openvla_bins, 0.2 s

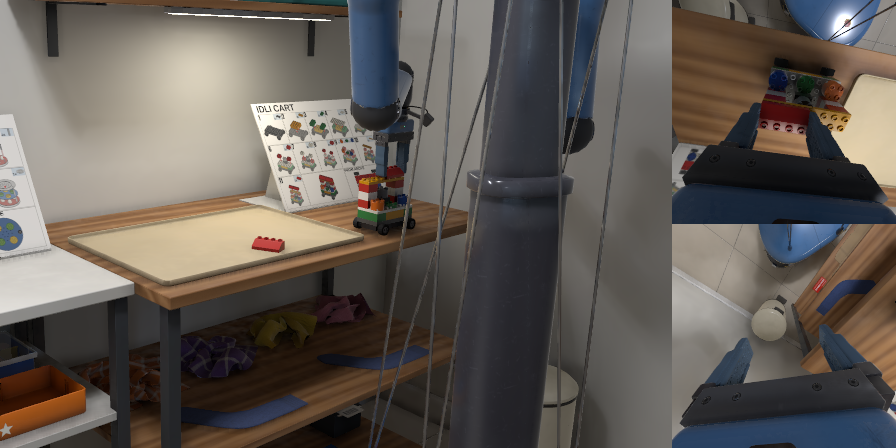R 442 -105 1919, -4 97 25, -100 -4 -3, 94. L 135 -132 1952, -5 96 26, -71 15 -69, 62. Base. Camera 487, 4 -97 -25

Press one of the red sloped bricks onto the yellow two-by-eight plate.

128 128 128 128 128 128 255 127 132 130 128 128 127 142 128 128 128
